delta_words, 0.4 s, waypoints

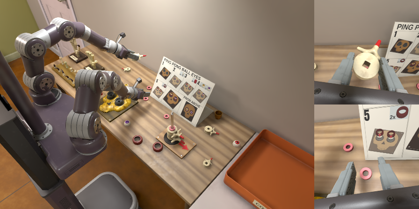R -127 1015 1108, 47 61 64, 81 -1 -59, 46. L -180 815 1235, 66 63 41, 53 -1 -85, 49. Base. Camera 1093, -3 71 70, 100 5 0

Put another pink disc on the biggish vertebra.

R left 2 down 1 away 6 ccw 1 L right 0 tipaway 0 close 4 B500500500
